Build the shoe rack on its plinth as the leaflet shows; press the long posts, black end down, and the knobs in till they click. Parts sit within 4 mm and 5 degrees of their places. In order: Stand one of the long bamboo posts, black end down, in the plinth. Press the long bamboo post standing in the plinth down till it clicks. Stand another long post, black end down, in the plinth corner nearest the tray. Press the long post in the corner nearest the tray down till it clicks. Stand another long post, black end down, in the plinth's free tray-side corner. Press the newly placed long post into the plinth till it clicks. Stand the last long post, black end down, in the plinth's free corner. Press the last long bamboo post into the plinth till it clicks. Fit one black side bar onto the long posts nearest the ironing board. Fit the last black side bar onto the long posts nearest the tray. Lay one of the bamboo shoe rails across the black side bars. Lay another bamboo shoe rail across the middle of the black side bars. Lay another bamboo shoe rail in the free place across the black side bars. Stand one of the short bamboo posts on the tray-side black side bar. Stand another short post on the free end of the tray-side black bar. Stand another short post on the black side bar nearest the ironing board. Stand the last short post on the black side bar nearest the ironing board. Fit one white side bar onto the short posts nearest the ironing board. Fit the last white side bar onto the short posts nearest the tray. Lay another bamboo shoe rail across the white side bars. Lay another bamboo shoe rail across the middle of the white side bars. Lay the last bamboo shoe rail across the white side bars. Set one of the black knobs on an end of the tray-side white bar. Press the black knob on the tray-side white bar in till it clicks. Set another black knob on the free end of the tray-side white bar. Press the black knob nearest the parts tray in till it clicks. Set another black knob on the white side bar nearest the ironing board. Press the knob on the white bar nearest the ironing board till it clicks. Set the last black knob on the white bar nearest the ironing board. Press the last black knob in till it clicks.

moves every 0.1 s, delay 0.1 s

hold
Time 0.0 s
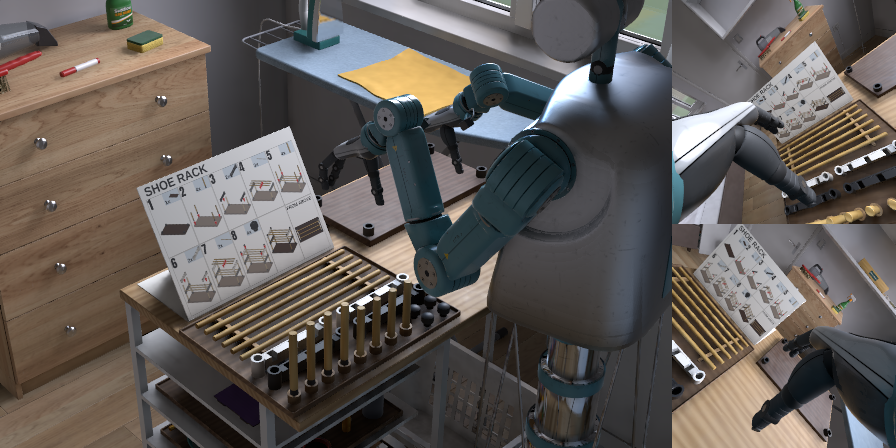C531 R556765756500600500419500558096t515488623i524605624m506606625e638744770 L512751701500600500581500442096t515512623i521394624m504394625e553760649

hold
Ri501500500
Ri502500500m501500500
Rm502500500
Rm502500500
hold
Ri501500500
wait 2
B500499503
B499497511
B498495523
B497492534
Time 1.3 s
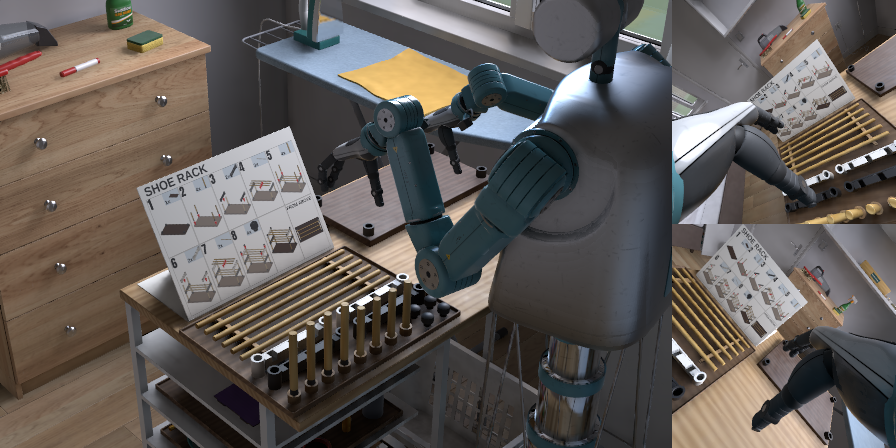C531 R554765755500600500417500556096t515488623i524605624m506606625e637744771 L512751699500600500583500444096t515512623i521394624m504394625e553760648

B496489543
B496487552
B495486560
B495484566
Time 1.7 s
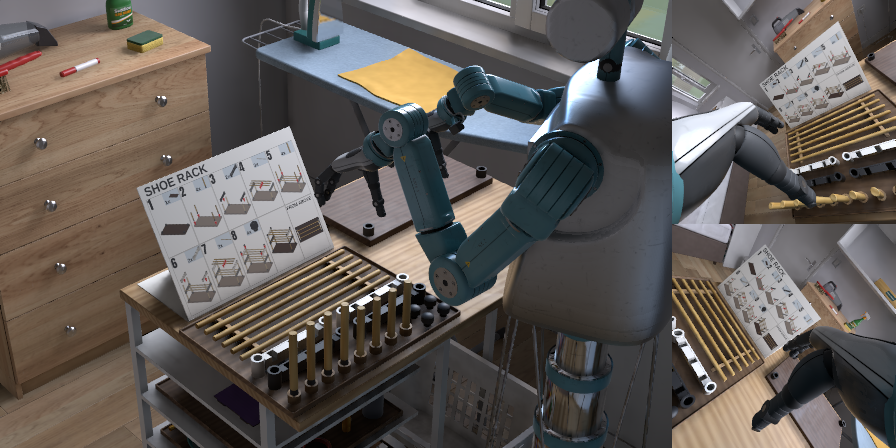C531 R545765749500600500410500544096t515488623i524605624m506606625e625744775 L511751687500600500590500456096t515512623i521394624m504394625e559760643

B495483571
B494482574
B494482576
B495482576
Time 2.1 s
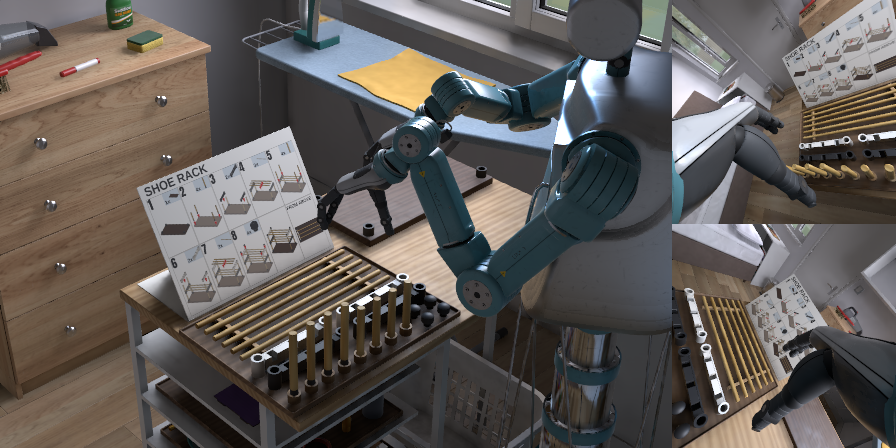C531 R533765735500600500403500522096t515488623i524605624m506606625e606744779 L514751667500600500597500478096t515512623i521394624m504394625e570760635

B495482574
B494483570
B495484564
B496486558
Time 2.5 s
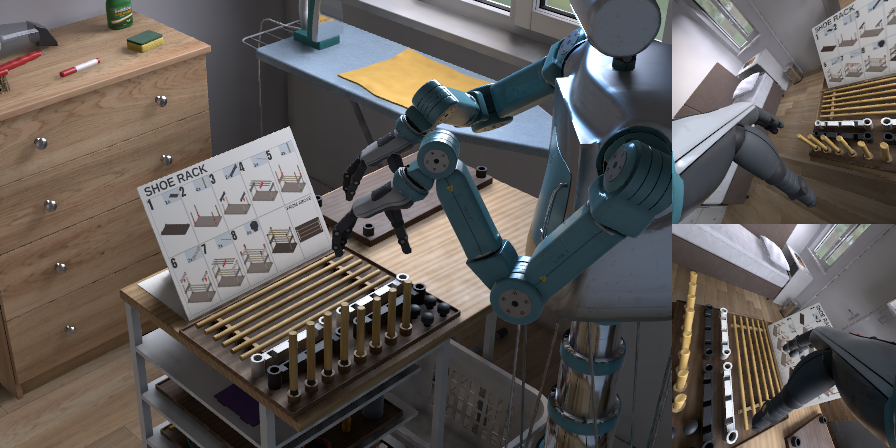C531 R524765719500600500400500500096t515488623i524605624m506606625e585744779 L521751649500600500600500500096t515512623i521394624m504394625e583760631

B496488551
B496490542
B497492531
B498495520
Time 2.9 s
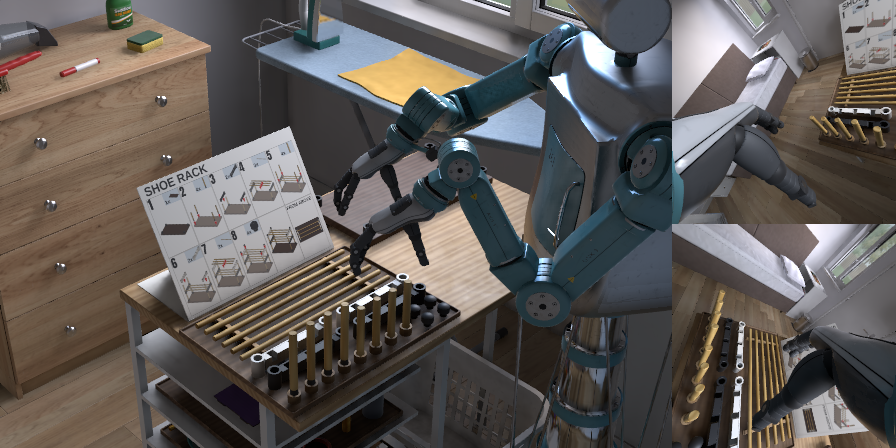C531 R520765708500600500401500485096t515488623i524605624m506606625e570744776 L528751638500600500599500515096t515512623i521394624m504394625e593760629

B499498510
hold
hold
hold
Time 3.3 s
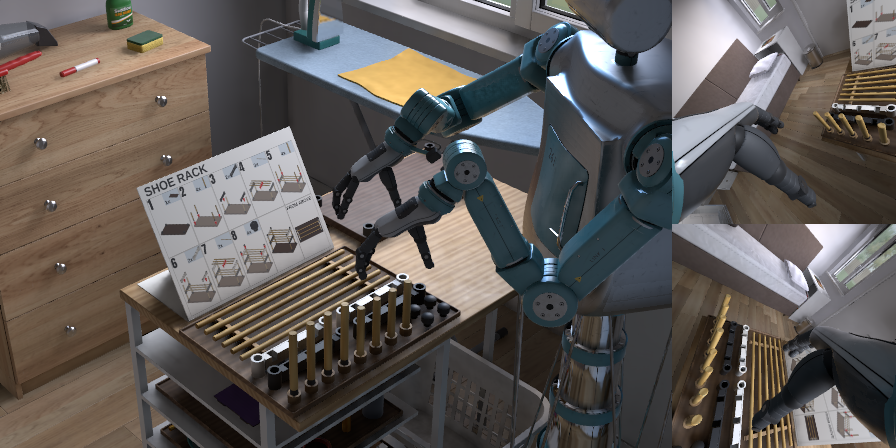C531 R520765706500600500402500482096t515488623i524605624m506606625e567744775 L529751636500600500598500518096t515512623i521394624m504394625e595760629

hold
hold
R499501497t500501500i500497501m500499500 L500500498
R497502493500501500500t500506501i500490501m500493500 L501500495
R494503488500502500500t500511501i500486501m500488500 L502501492
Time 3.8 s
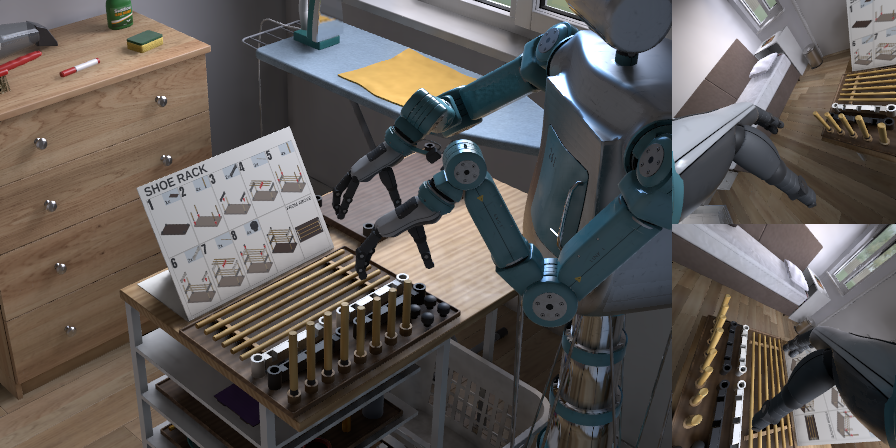C531 R520765706500600500402500482096t515488623i524605625m506606625e567744774 L529751636500600500598500518096t515512623i521394624m504394625e595760629

R493505483500503500500t500515501i500488500m500488500 L502502489
R491506478500504500500t500513500i500490500m500488500 L502501485
R489507475500505500500t500512500i500489500m500488500 L503502481
R487509471500505500500t500513500i500489500m500488500 L504502479
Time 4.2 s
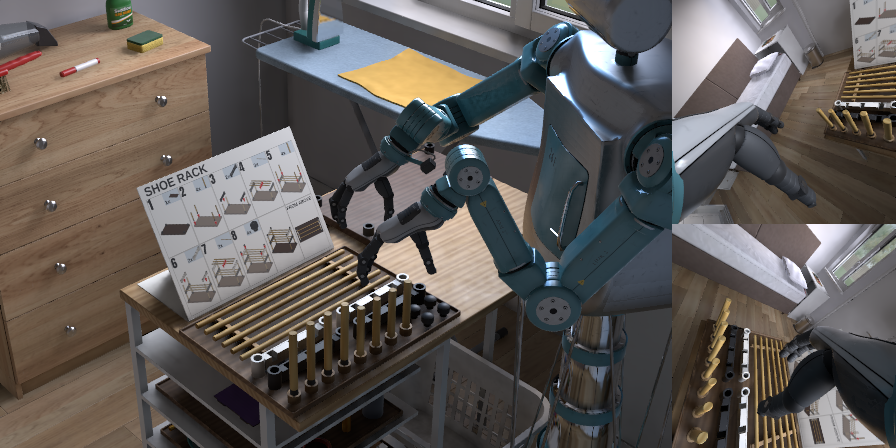C531 R517767699500600500401500487071t515504624i524588626m506592625e564746766 L530752631500600500598500518096t515512623i521394624m504394625e596761626

R486509468500505501500t500512500i500489500m500488500 L504502477e504503483
R486510466500505501500t500510500i500489500m500488500 L504502475e504502477
R485510466500506500500t500509500i500494500m500493500 L505502474e505501473
R485511466500506500500t500502500i500496500m500495500 L505502472e507500467
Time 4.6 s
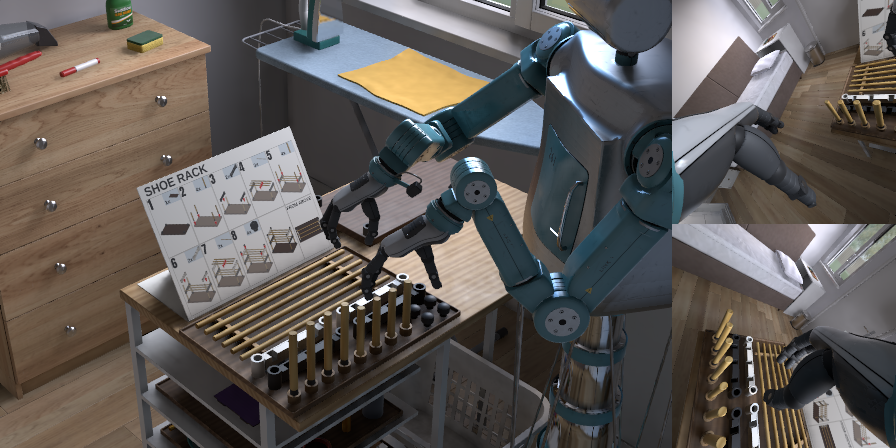C531 R511771685500600500400500495042t515518624i524574626m506576625e560748751 L532753622500600500598500518096t515512623i521394624m504394625e598762619

R486511467499506501500t500503500m500496500 L505502471e509499462
R486513468499506501500i500497499m500498499 L505502472e510497460
R487514470500505501500t501510498i499494499m500495499 L505502472e511497467
R489516475500504501500t500502500i500499500m500499500 L505502472
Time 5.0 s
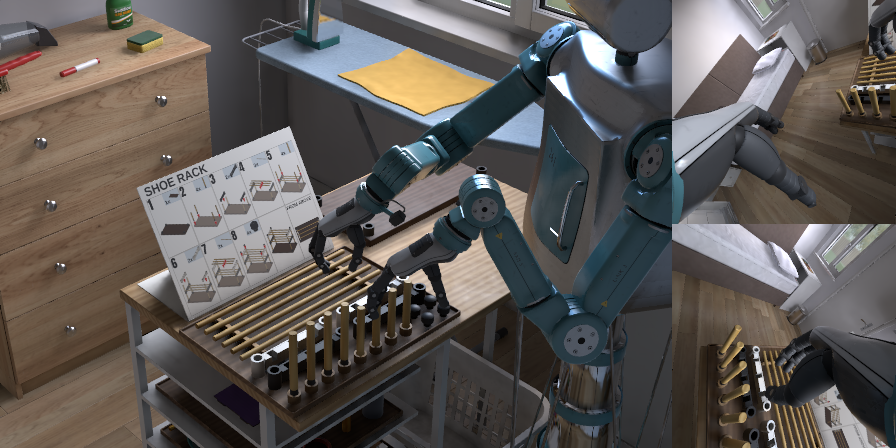C531 R504776671501600500400501504032t515522625i524570625m506570625e558746735 L534754609500600500598500518096t515512623i521394624m504394625e601761603

R491517480500504501500t500499500i500502500 L505502473
R494518487m500502501 L505503475
R497517492499501500500 L504502476
R499513497 L503502478
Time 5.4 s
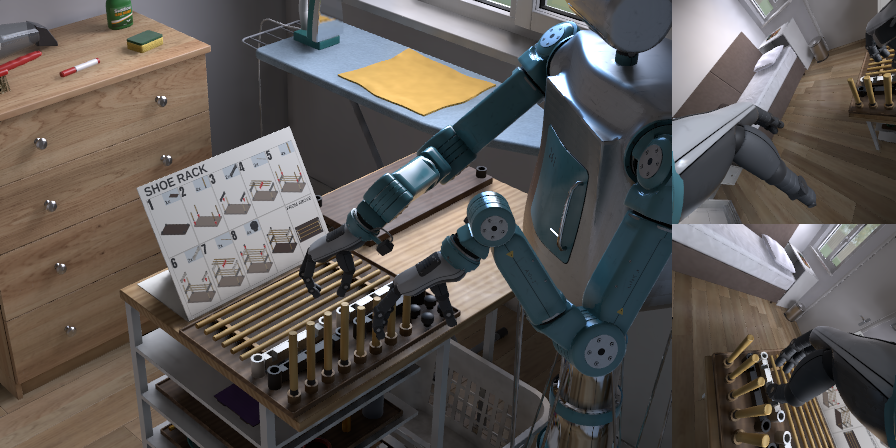C531 R500783662500600501400500509030t515524624i524569625m506569625e558745724 L536755597500600500598500518096t515512623i521394624m504394625e606761596

R500509499 L503502481
R500505500 L503501484
R500502500 L503501487
R500501500 L502501491
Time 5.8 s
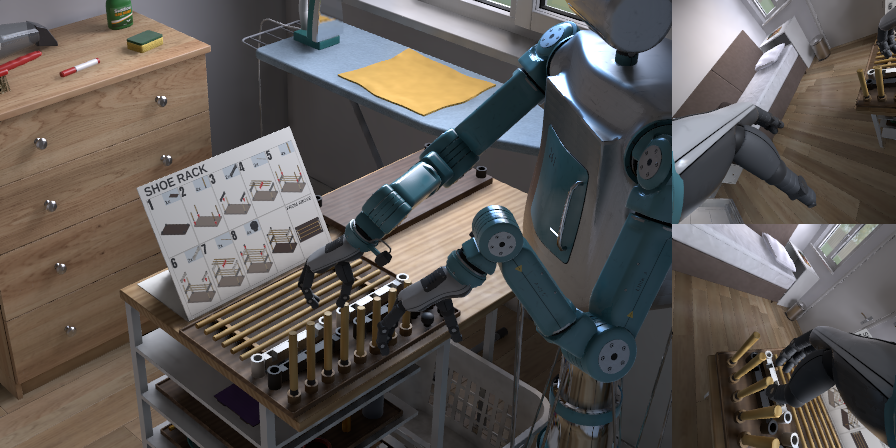C531 R500788661500600500400500510031t515524624i524570625m506570626e559745723 L537755589500600500598500518096t515512623i521394624m504394625e608760592

L501500495
L500500497
L500500499
hold
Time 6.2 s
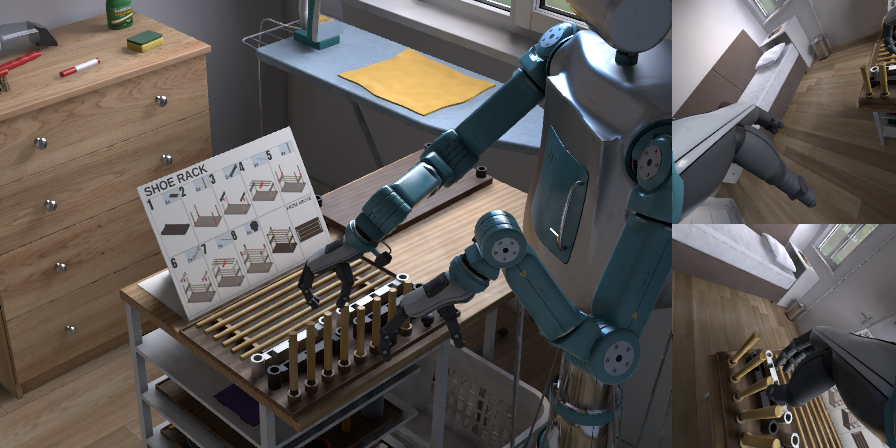C531 R500788661500600500400500510031t515524624i524570625m506570626e559746723 L538755586500600500598500518096t515512623i521394624m504394625e609760591

hold
R500503500
R500508500
R500513500
R500516500t500503500i500499500m500497499
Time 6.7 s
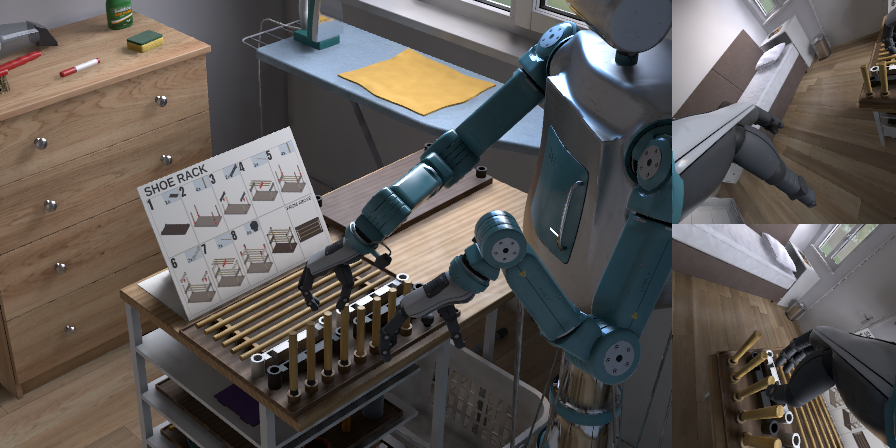C531 R500790661500600500400500510031t515524624i524570625m506570626e560746723 L538755586500600500598500518096t515512623i521394624m504394625e609760591

R501516500t500505500i500496500m500494499
R501513500500501501500m500495500
R500509500t500504500i500496500m500496500
R500505500500500500500t500503500i500496500m500496500
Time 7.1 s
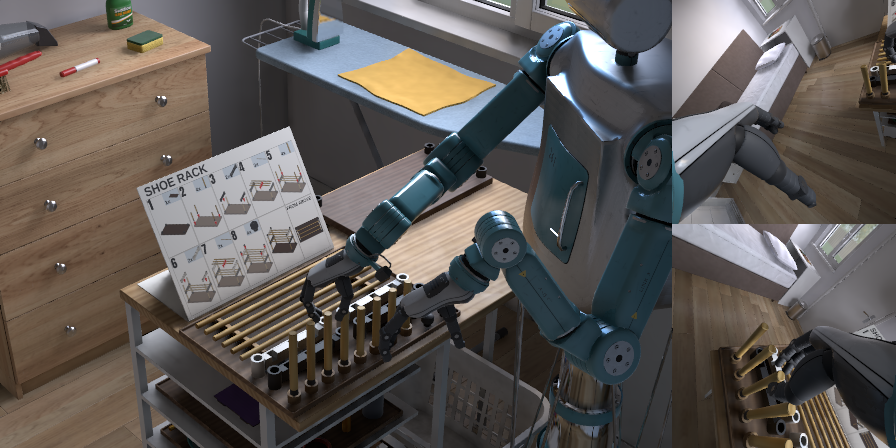C531 R500796661500600500401500510023t515528624i524567625m506565625e562748723 L538755586500600500598500518096t515512623i521394624m504394625e609760591

Rt500503500i500496500m500495500
Rt500503500i500496500m500496500
Rt500504500i500496500m500495500
Ri500496500m500495500
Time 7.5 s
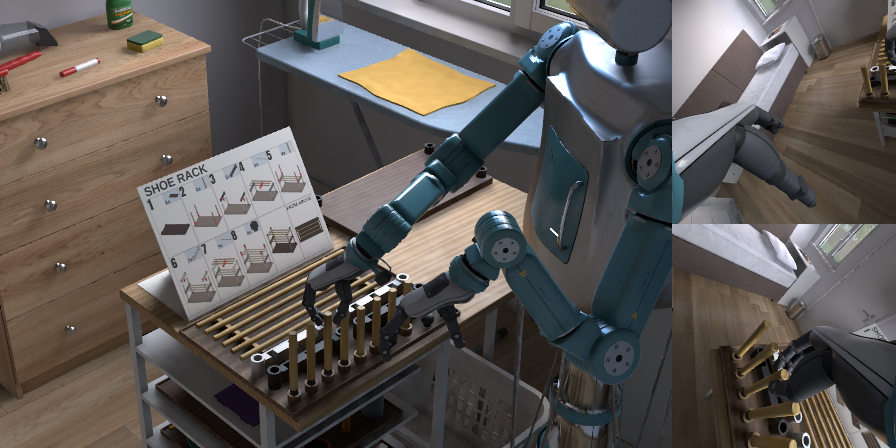C531 R500797661500600500401500510014t516531624i524562625m506560625e562748722 L538755586500600500598500518096t515512623i521394624m504394625e609760591

Rt499499500i500496500m501500500
Ri500496500m500501500
Ri500496501
Ri500495500
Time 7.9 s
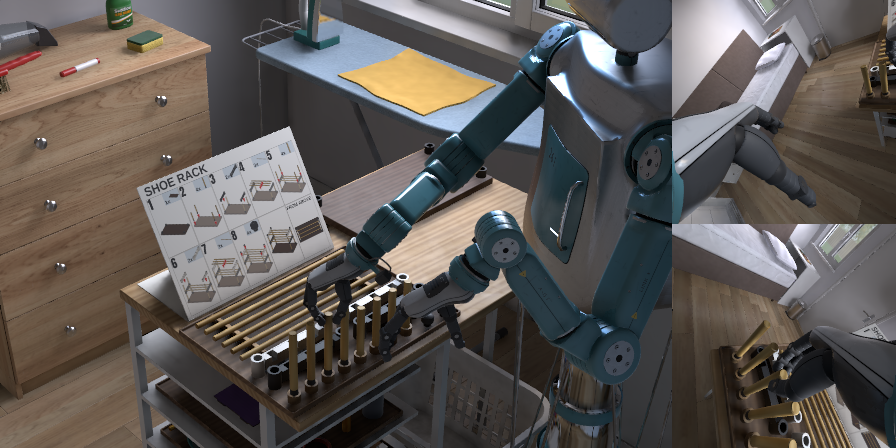C531 R500797661500600500401500510012t515531624i524557625m507559626e562748722 L538755586500600500598500518096t515512623i521394624m504394625e609760591

Ri500494500
Rt501505499i499498499m500498499
Rt501507499m500497499
Ri499500499
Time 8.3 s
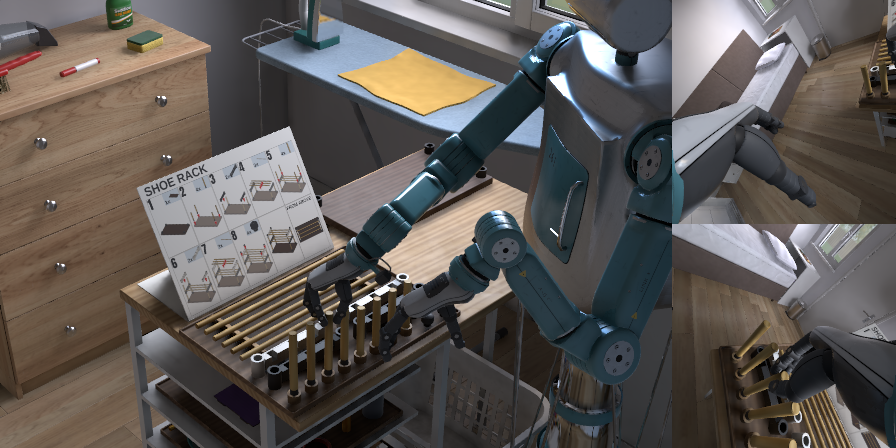C531 R500797661500600500401500510009t515531624i524553626m506559626e562748722 L538755586500600500598500518096t515512623i521394624m504394625e609760591

Ri500498499m500496499
Rt500506498i499496498m500495498
hold
R500499500t500507498m500494498
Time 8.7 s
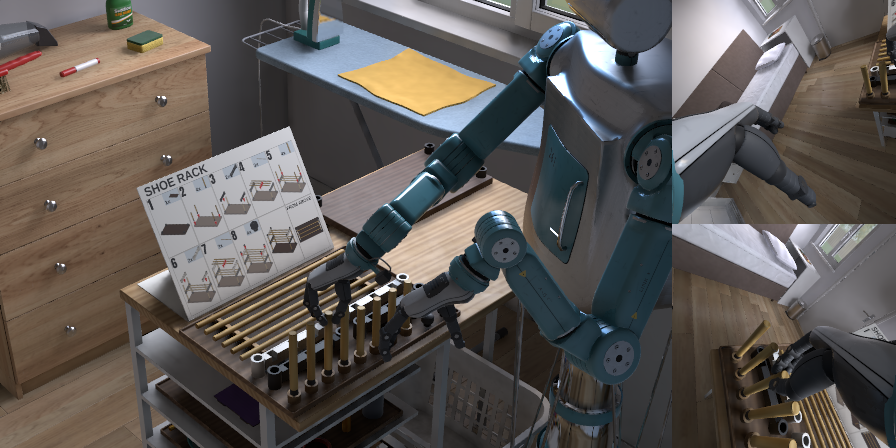C531 R500797661500600500401500510007t515533624i524553625m506559626e562748722 L538755586500600500598500518096t515512623i521394624m504394625e609760591

R499493500i500497499
R498485501
R496479506500501500500e492493507
R493477512
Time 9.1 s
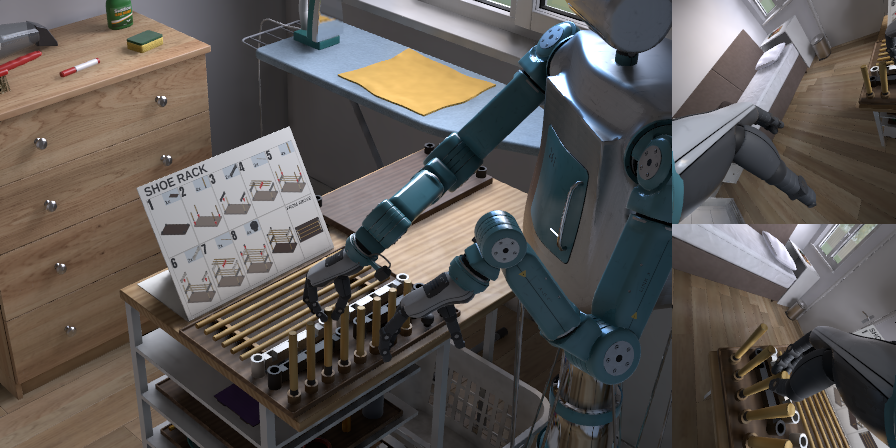C531 R500794661500600500401500510007t515533624i524552625m507558626e561747723 L538755586500600500598500518096t515512623i521394624m504394625e609760591

R492477520500502500500
R494479529500504500500
R499483539500505500500
R505487548500505499500t500509498i499498500m499494497
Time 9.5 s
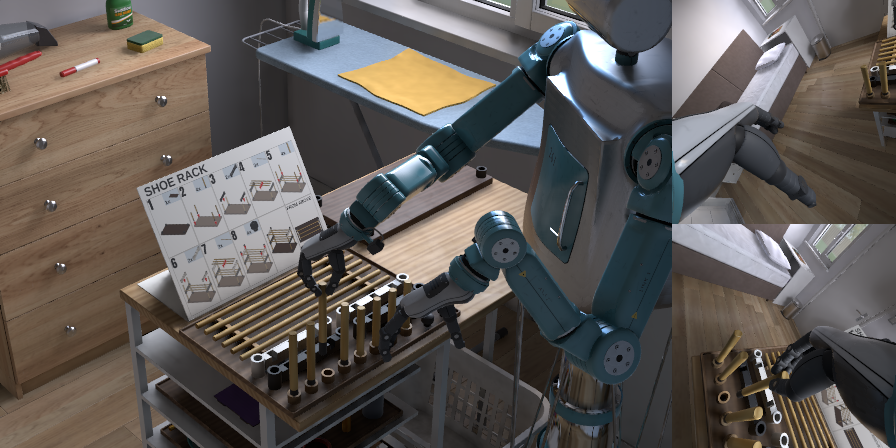C531 R497784670499600500401499514007t515533624i524552625m507558626e558745730 L538755586500600500598500518096t515512623i521394624m504394625e609760591

R509491555501506499500t500510497e505507547
R512495560501506500500t500511497i499497499m500493497e509506550
R515498562500507500500m500493497e515506552
R516500562500507499500e519503551
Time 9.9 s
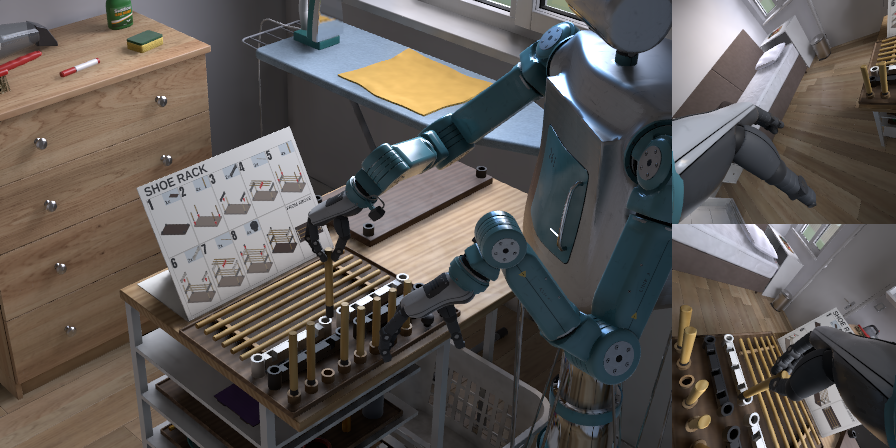C531 R500780693499600500402499522006t515533624i523552625m506558626e561749750 L538756586500600500598500518096t515512623i521394624m504394625e609760591

R518503562501508499500e523501550
R519505562501509499500e526498549
R521504561500510499500e528495548
R522502560500511500500e530490546
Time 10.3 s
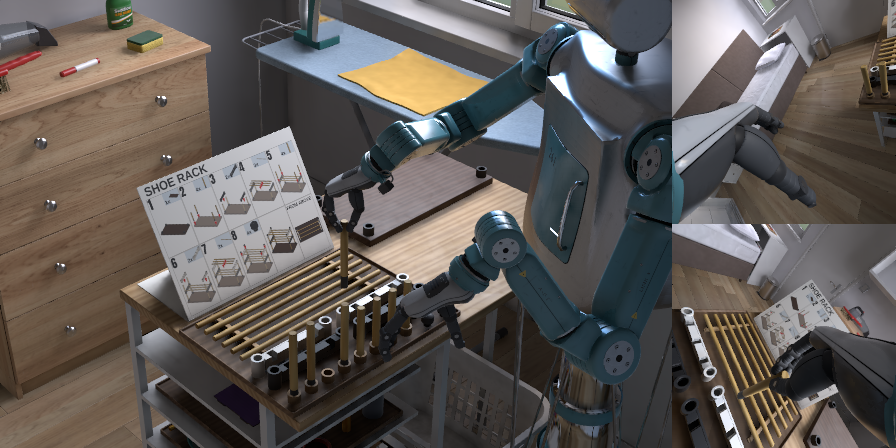C531 R508781720500600500406500533006t515533624i524552625m506558626e571749772 L538755586500600500598500518096t515512623i521394624m504394625e609760591

R524501560501513500500e531485544
R526501559501514499500
R527500559500514499500
R527499559500514500500
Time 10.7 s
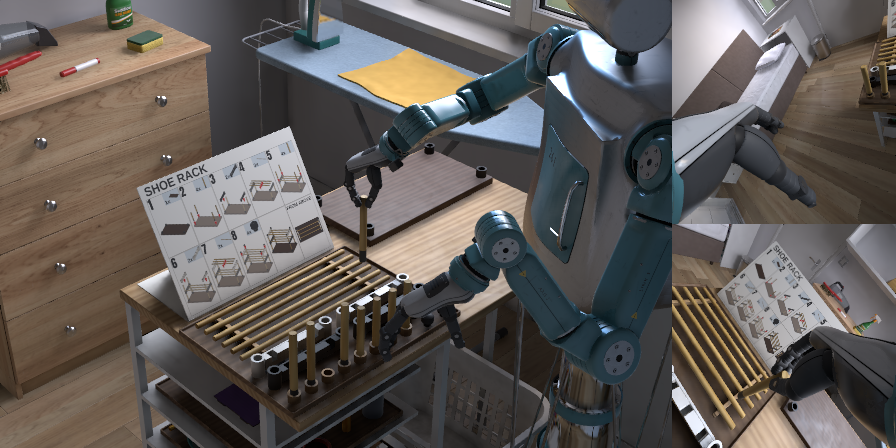C531 R519781746500600500414500550006t515533624i524552625m506558626e585743792 L538755586500600500598500518096t515512623i521394624m504394625e609760591

R528499558501514500500
R528500555501514499500e524442536
R522499543500511499500e513440527
R515499531500507500500e500442515
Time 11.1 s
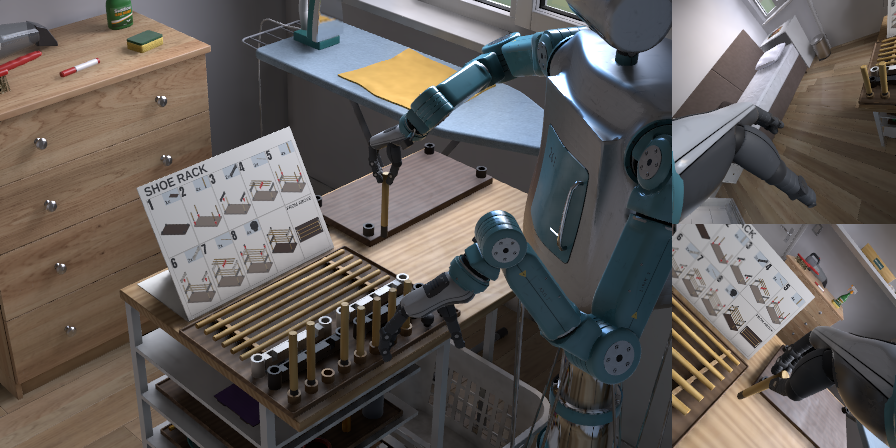C531 R531781771500600500426500567006t515533624i524552625m506558626e598723809 L538755586500600500598500518096t515512623i521394624m504394625e609760591

R512500523501506500500t499510497i500498499m500492496e482428506
R512500522500506499500t499507498i500499500m500494497e469420495
R514500528500507499500t499508498m499493497e476430489
R522500541500510500500t499509497e489442487
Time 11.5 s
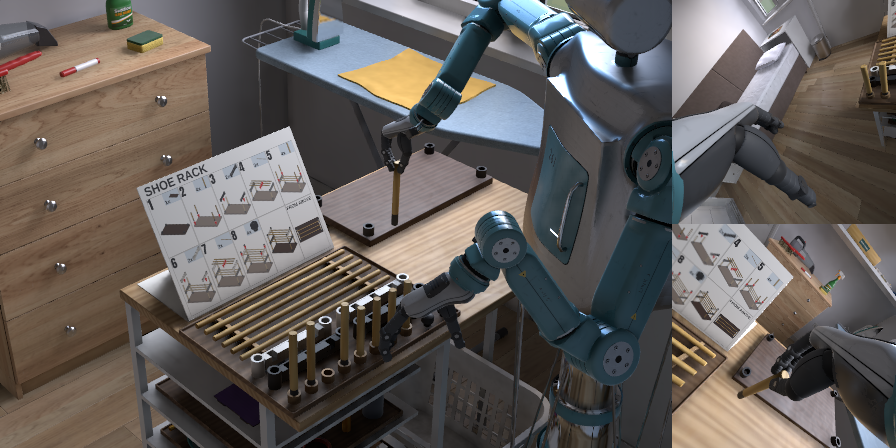C531 R537781782500600500433500574007t515533624i524553625m507558626e592693812 L538755586500600500598500518096t515512623i521394624m504394625e609761590

R529500554500513500500e500451488
R532500558501514500500i499498499e506463491
R533501557501513499500t499510497i499497499m500492496e509475494
R533502556500513499500e509483496
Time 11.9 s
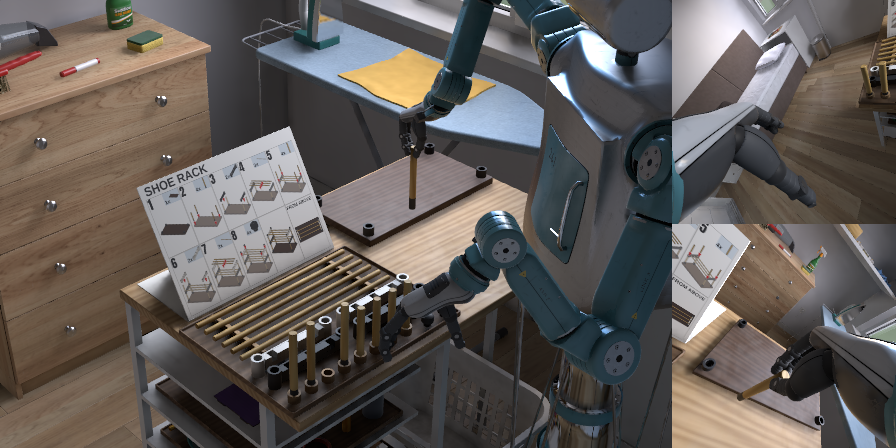C531 R549781803499600500447500585006t515534624i524553625m506558626e591672807 L538755586500600500598500518096t515512623i521394624m504394625e609760591

R534503556500513500500e513491500
R535503556501513500500e521498505
R536503554501512499500e525502507
R538502552501511499500i500499499e525503507
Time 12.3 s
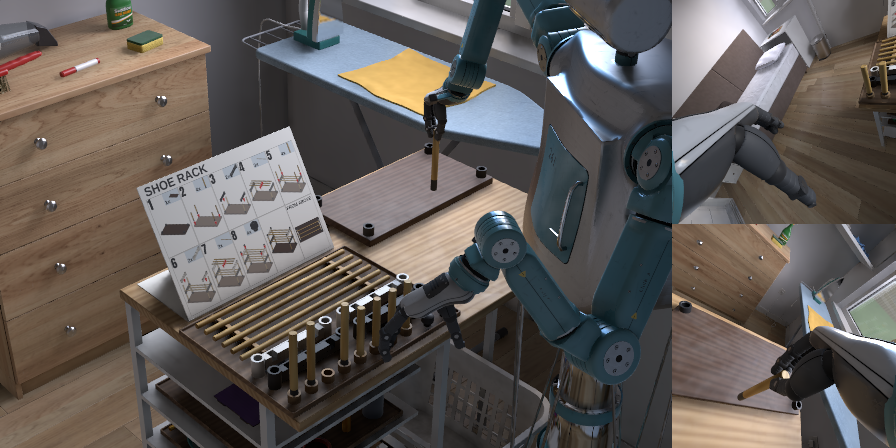C531 R564782828499600500464500593006t515534624i524552625m506558626e598667807 L538756586500600500598500518096t515512623i521394624m504394625e609760591

R539500550500510500500e525503506
R541498545500509500500i500498499e528503505
R542497539501507499500t499509497e530504504
R538499531501505499500i499499500e526505503
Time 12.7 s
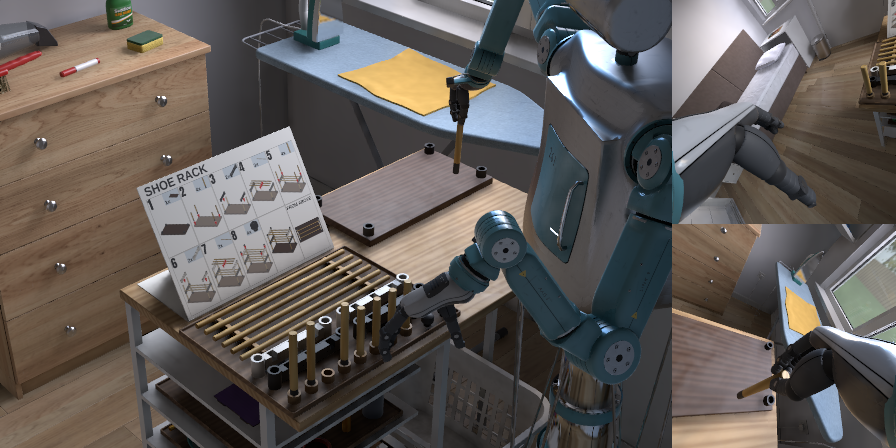C531 R581783849500600499478500598006t515534624i524552625m506558626e609668810 L538755586500600500598500518096t515512623i521394624m504394625e609760591

R531503523501503500500t499508498e521506502
R520507514500502500500t499507498m500493497e513509503
R511508508
R505506503
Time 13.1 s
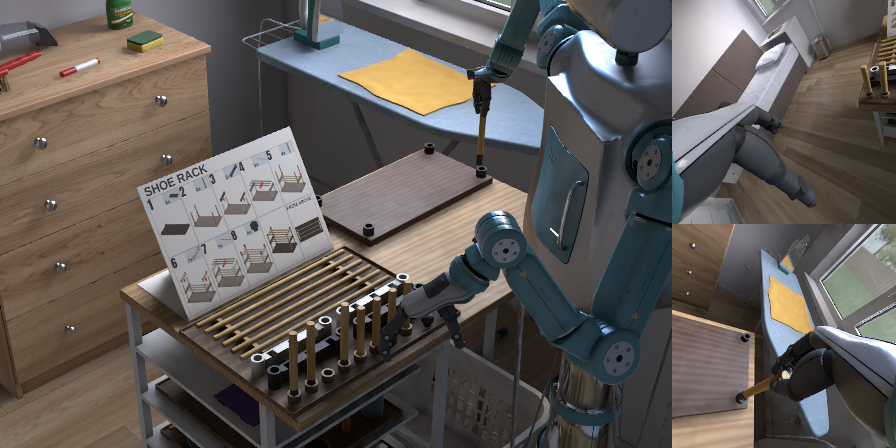C531 R594784859500600500484500599007t515533624i523552625m506558626e619671811 L538755586500600500598500518096t515512623i521394624m504394625e609760591

R502503501
hold
hold
hold
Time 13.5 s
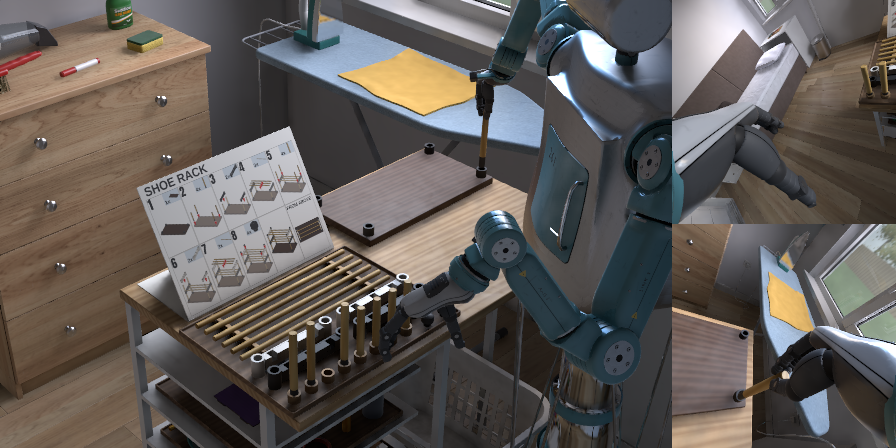C531 R596785860500600500484500599007t515533624i523552625m506558626e619673812 L538755586500600500598500518096t515512623i521394624m504394625e609760591

R500501500501500500500
R500502501502500499500
R500504502502500499500
R500504503502500499500
R500505502
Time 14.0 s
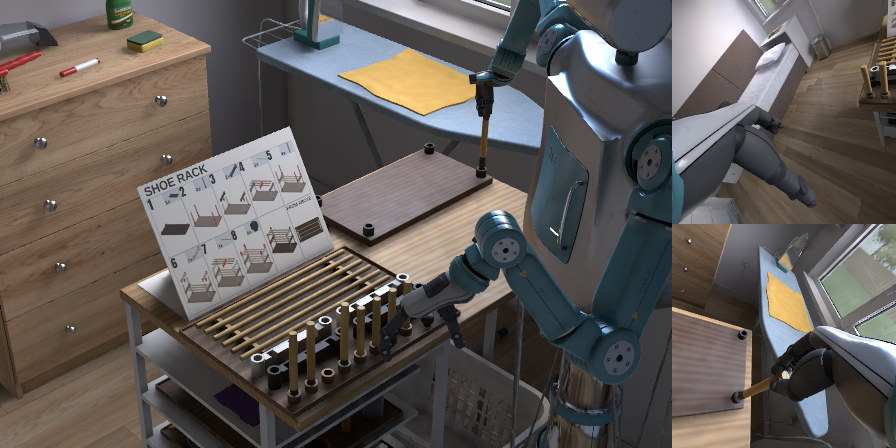C531 R596786861501600502484498599007t515533624i523552625m506558626e619674812 L538755586500600500598500518096t515512623i521394624m504394625e609760591

R501506501501500500500
R500506500
R500506499
R500500500t499510497i500498499
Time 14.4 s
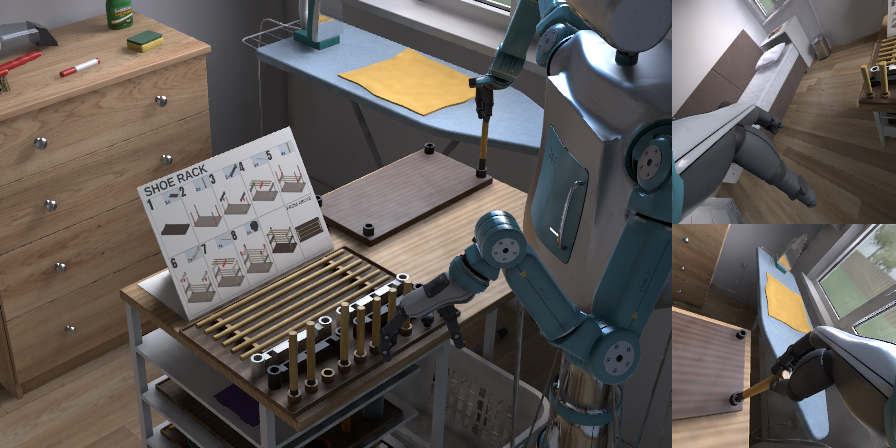C531 R596788862501600504484496599007t515533624i523552625m506558625e618676813 L538755586500600500598500518096t515512623i521394624m504394625e609760591

hold
hold
Rm499492496
hold
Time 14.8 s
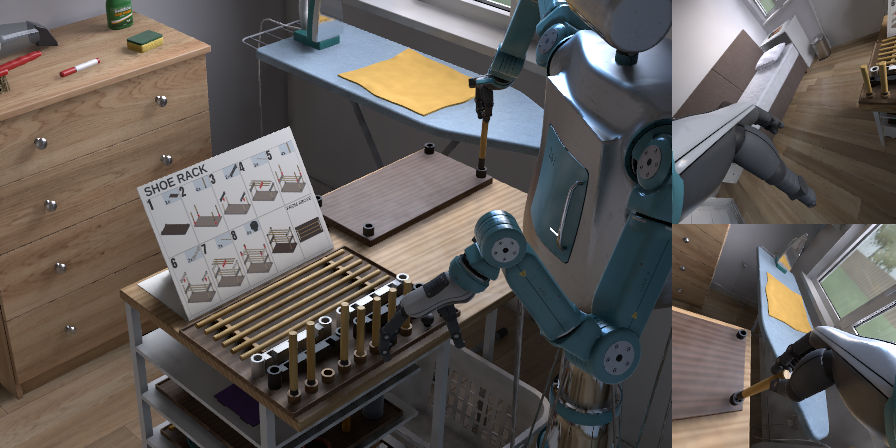C531 R596788862501600503484497599007t514533624i524552625m506558625e618676813 L538755586500600500598500518096t515512623i521394624m504394625e609760591

hold
R500499500t500508498i500499500m500494498
R500497499
R500496499
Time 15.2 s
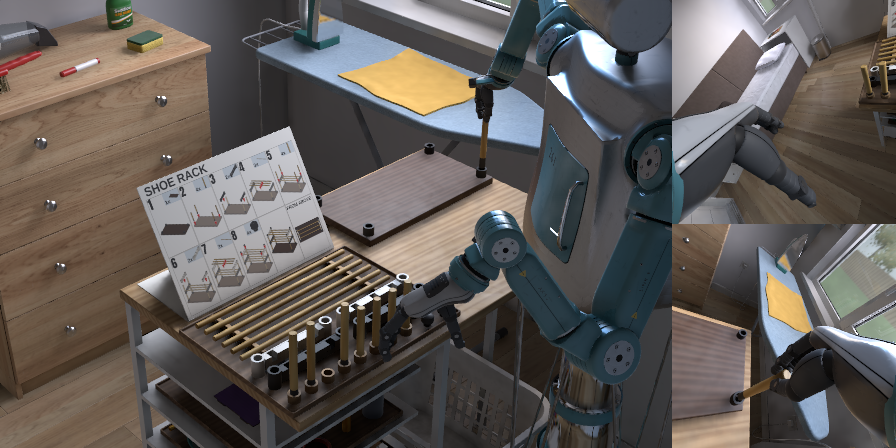C531 R596788862501600503484497599007t514533624i524552625m506558625e619676813 L538755586500600500598500518096t515512623i521394624m504394625e609760591

R500496500
R500496501
R500497500
R501498500
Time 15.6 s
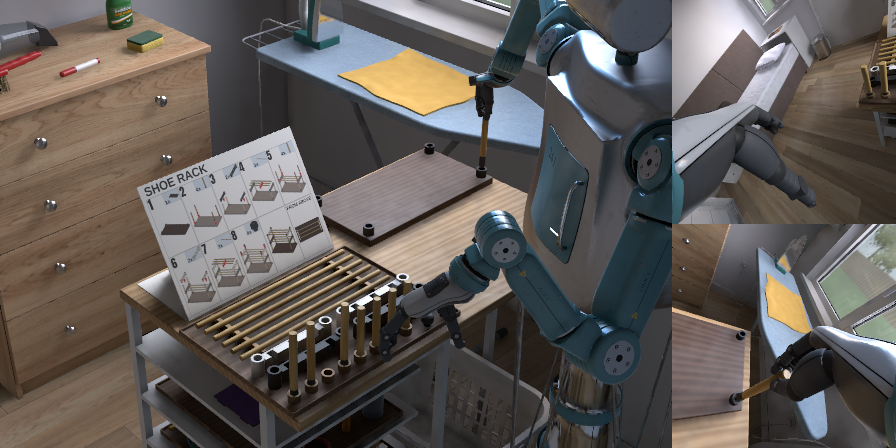C531 R596786862501600504484497599007t514533624i524552625m506558626e619674812 L538755586500600500598500518096t515512623i521394624m504394625e609760591

R501498500
hold
hold
hold
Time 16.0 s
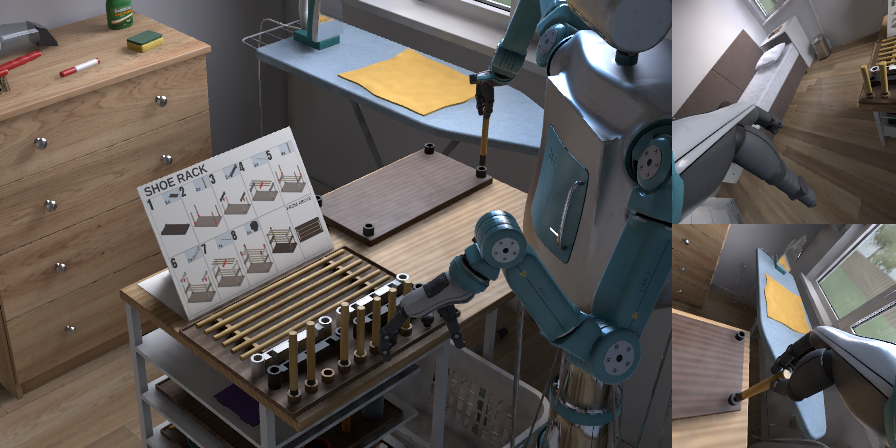C531 R596786861501600503484497599007t514533624i524552625m506558626e619673812 L538755586500600500598500518096t515512623i521394624m504394625e609760591

R500501500
R500503500501500500500
R500505500502500500500
R500506500502500500500
R500506500
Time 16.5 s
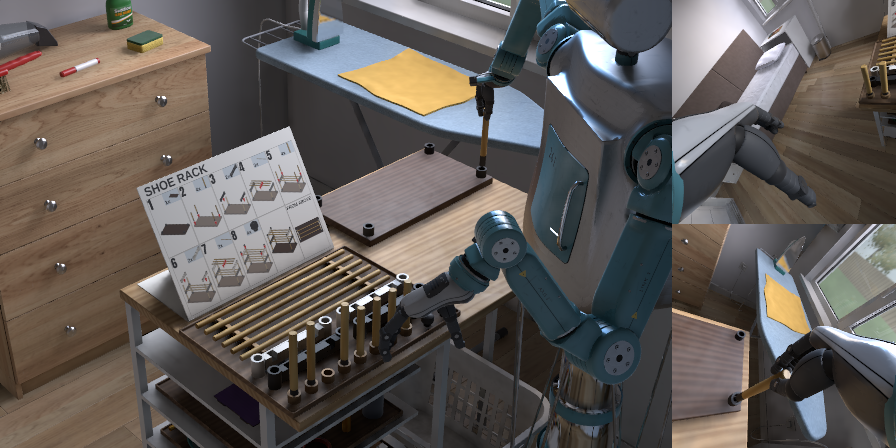C531 R596787861501600505484495599007t514533624i524552625m506558626e619675812 L538755586500600500598500518096t515512623i521394624m504394625e609760591

R500505500501500500500
R499505499
R499506499
R500500500t501509497m500493496
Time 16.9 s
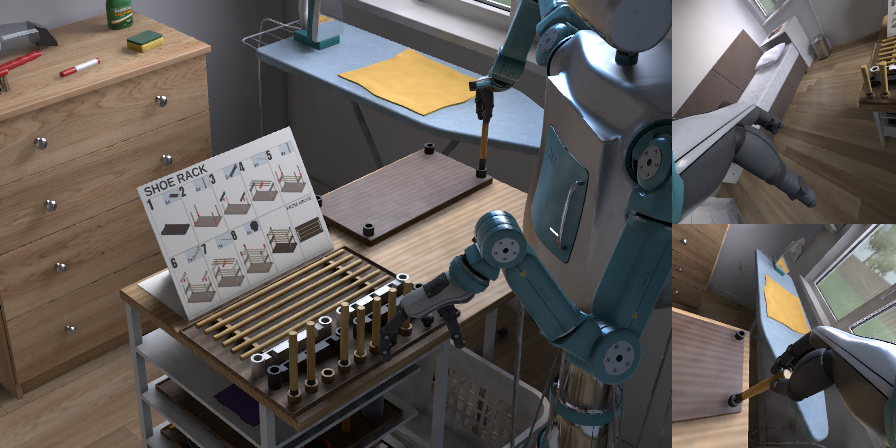C531 R596789862501600507484494598007t514533624i524552625m506558626e619677813 L538755586500600500598500518096t515512623i521394624m504394625e609760591

Rt501510497i499498499
hold
hold
hold
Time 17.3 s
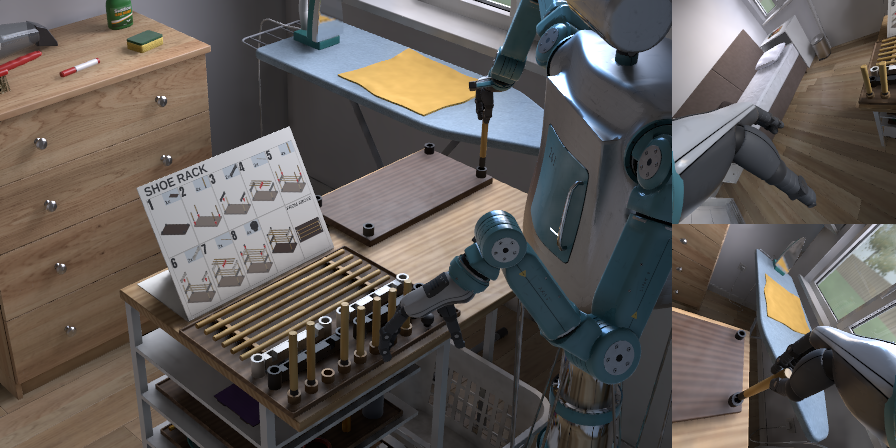C531 R596789862501600506484494599006t515534624i524553625m506558625e619677813 L538755586500600500598500518096t515512623i521394624m504394625e609760591

hold
R500499500t500508498m500494497
R500498500
R500497500i499498499
R500496500
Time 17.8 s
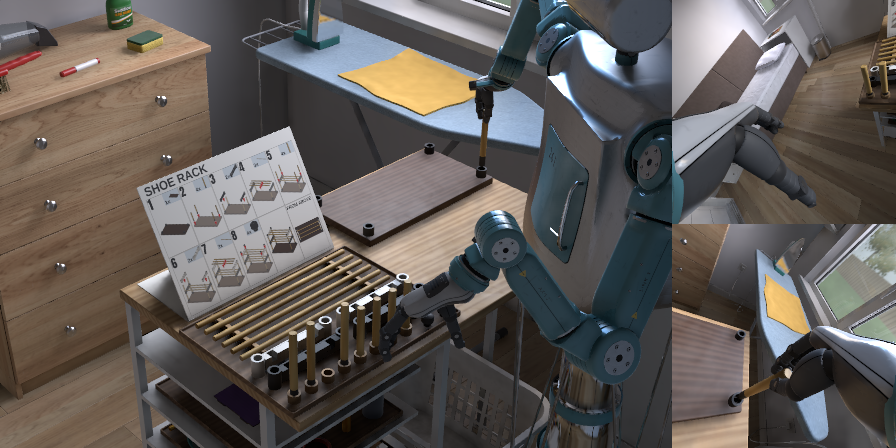C531 R596788862501600506484494599007t515533624i524553625m507558625e619676813 L538755586500600500598500518096t515512623i521394624m504394625e609760591

R500496500
R500497500
R500498500
R500498500
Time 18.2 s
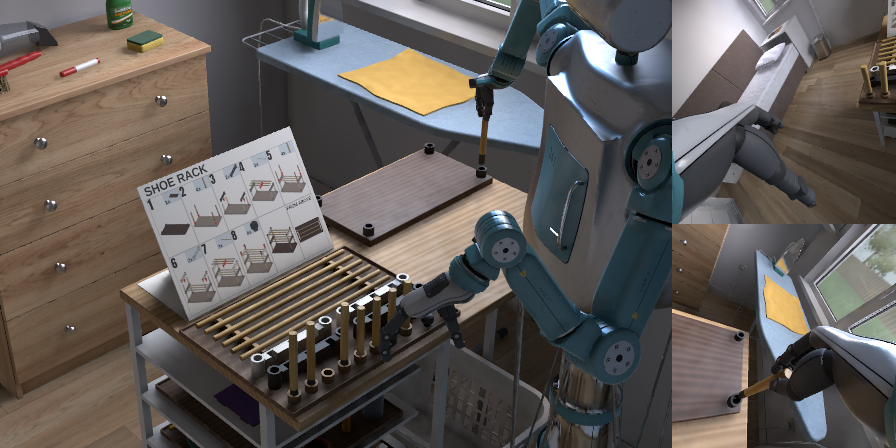C531 R596787862501600506484494598007t515533624i524553625m507558625e619675812 L538755586500600500598500518096t515512623i521394624m504394625e609760591

hold
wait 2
R500501500
R501503500498500500500
R501505500497500500500
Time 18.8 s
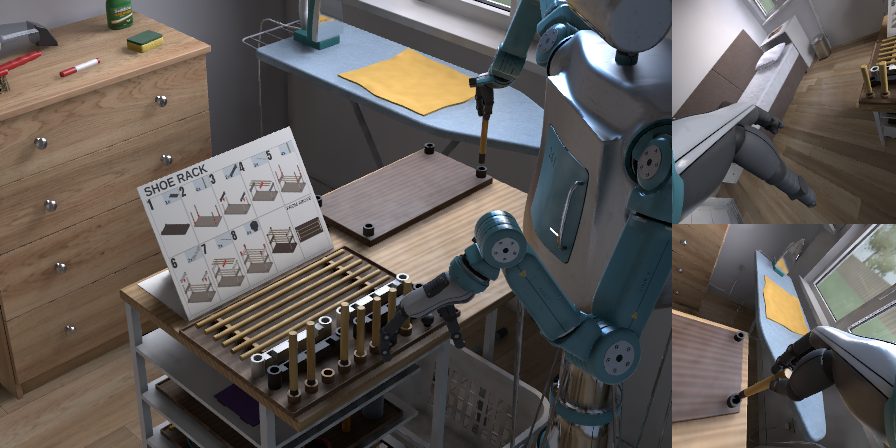C531 R596787862501600506484494599007t515533624i524553625m507558625e620675812 L538755586500600500598500518096t515512623i521394624m504394625e609760591

R501506500498500500500
R500506500498500500500
R500505500
R500505500
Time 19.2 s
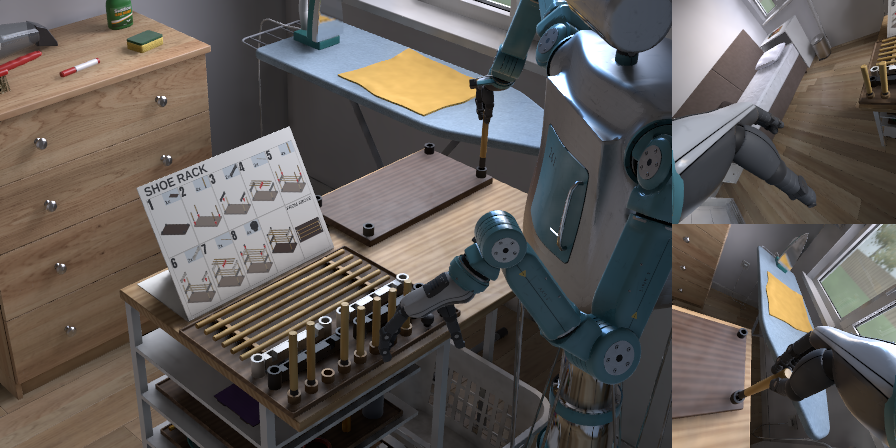C531 R596789861501600503484498599007t515533624i524553625m507558625e619676813 L538755586500600500598500518096t515512623i521394624m504394625e609760591

R500506500
R500506500
R500506500
R500506500
